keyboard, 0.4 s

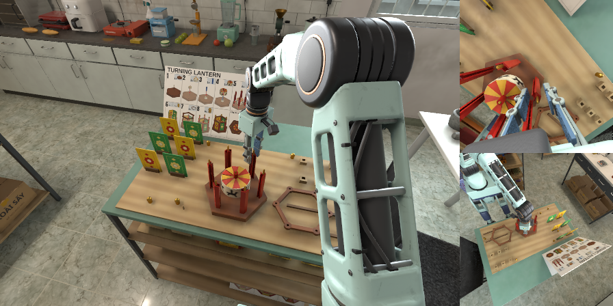R 78 559 550, 0 100 0, 69 0 72, 35. Base. Camera 720, 0 71 71, 100 0 0

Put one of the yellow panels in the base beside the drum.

> d1 r66
